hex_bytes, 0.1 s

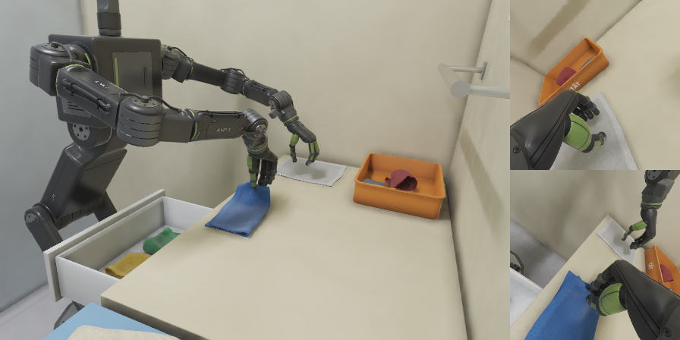R 25 412 1027, -2 100 -6, 37 6 93, 0, tips 16 36 124, 22 51 126, 4 48 126, -13 47 122, -28 49 109. L 189 403 1246, 0 100 0, -90 0 43, 35, tips 15 -22 124, 21 -72 125, 4 -72 125, -12 -73 122, -28 -74 109. Base. Camera 1293, 2 34 94, 100 -5 0

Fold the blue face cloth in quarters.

7F884A86587E80A800FFF800800800800800800800800800800800800800800800800800800800800800A41800800800800800800800800800800800800800800800800800800
